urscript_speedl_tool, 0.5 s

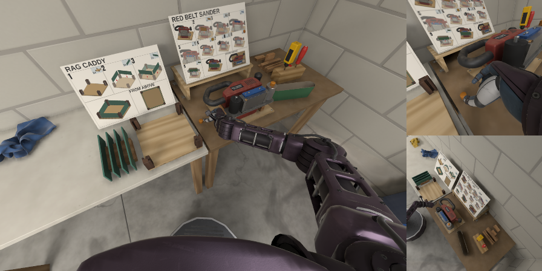R 21 535 471, -62 68 39, 53 0 85, 20, tips 13 16 104, 13 62 105, 6 37 62, -8 34 55, -18 32 50. Base. Head 2 56. Camera 632, 0 83 56, 100 0 0

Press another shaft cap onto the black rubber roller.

speedl(in_tool([-0.047, 0.016, 0.081, 0.00, 0.00, 0.00]), a=5)
rq_move(191)
set_thumb([0.000, 0.000, 0.000])
set_index([0.000, 0.000, 0.000])
set_middle([0.000, 0.000, 0.000])
set_ring([0.000, 0.000, 0.000])
set_little([0.000, 0.000, 0.000])
set_base([0.000, 0.000, 0.000])
set_head([0.00, 0.00])
